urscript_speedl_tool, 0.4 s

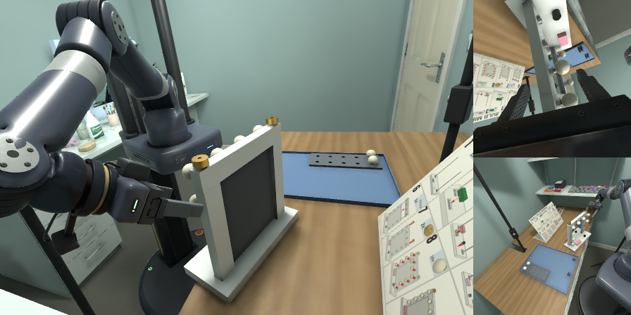R -125 226 336, 54 62 57, -73 1 68, 79. Base. Camera 454, -5 43 90, 99 12 0

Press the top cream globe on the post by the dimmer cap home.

speedl(in_tool([0.002, 0.001, 0.054, -0.13, 0.03, -0.07]), a=5)
rq_move(72)
set_base([0.000, 0.000, 0.000])
